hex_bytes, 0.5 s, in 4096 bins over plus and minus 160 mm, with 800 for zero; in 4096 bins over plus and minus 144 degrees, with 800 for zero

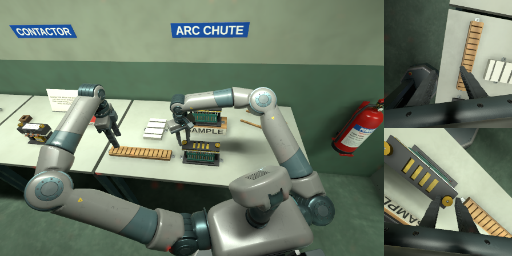R -85 774 624, 0 100 0, -90 0 -43, 35. L -382 646 548, 0 100 0, -17 0 98, 60. Base. Camera 923, -4 73 68, 100 6 0

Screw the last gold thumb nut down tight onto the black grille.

7FF8018088038004A6B93800800800800800800884800800800
